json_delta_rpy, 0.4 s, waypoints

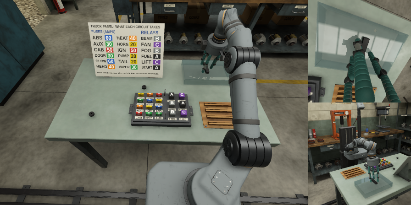R 718 -120 68, 18 0 -98, 85 -50 15, 54. Base. Head 2 54. Camera 13 171 647, 59 2 -81, 3 -100 0

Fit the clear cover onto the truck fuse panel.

{"arm": {"position": {"x": 0.0, "y": 0.0, "z": -2.0}, "rotation": {"roll": 0.0, "pitch": -0.1, "yaw": 0.0}, "grip": 0.22}, "head": {"pan": -0.1, "tilt": 0.0}}
